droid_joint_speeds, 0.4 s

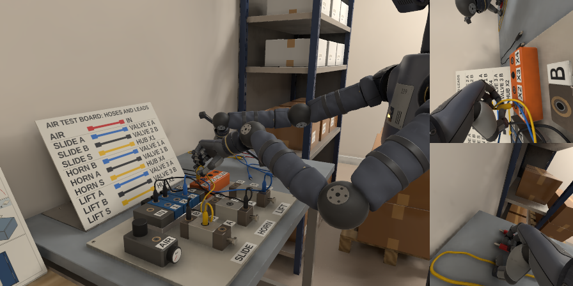R joints 62 20 -45 37 6 -88 126, 708 -429 837, 35 -13 -93, -34 -94 0, 14, tips 17 26 106, 17 68 107, 7 44 74, -10 40 66, -22 39 59. L joints 47 21 -52 93 13 -58 -18, 678 70 920, 66 33 -67, -51 86 -7, 1, tips 17 -34 106, 19 -55 109, 6 -46 63, -11 -43 56, -22 -42 51. Torso joints 676. Base. Camera 448 938 1251, 18 -95 -25, -98 -19 0

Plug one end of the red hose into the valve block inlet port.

[0.00, 0.00, 0.00, -0.01, 0.00, 0.01, 0.00, 0.85, 0.000, 0.000, 0.000, 0.000, 0.000, 0.000, 0.000, 0.000, 0.000, 0.000, 0.000, 0.000, 0.000, 0.000, 0.000, -0.03, -0.01, -0.01, -0.03, -0.03, 0.04, 0.01, 1.00, 0.000, 0.000, 0.000, 0.000, 0.000, 0.000, 0.000, 0.000, 0.000, 0.000, 0.000, 0.000, 0.000, 0.000, 0.000, 0.000, 0.000, 0.000, 0.000]
